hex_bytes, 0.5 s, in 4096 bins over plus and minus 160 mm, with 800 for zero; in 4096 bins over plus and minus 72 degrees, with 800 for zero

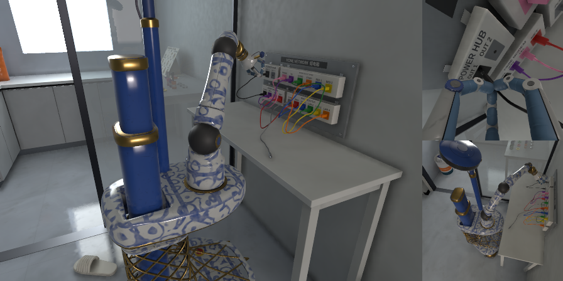R 266 218 1411, 69 65 31, -59 76 -28, 2, tips 0 -6 130, 10 4 133, -9 4 133. Base. Camera 443, 0 39 92, 100 1 0

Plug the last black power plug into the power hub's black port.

8117B5877800800800FFF8007F880A7FF8028038028068027FE800801
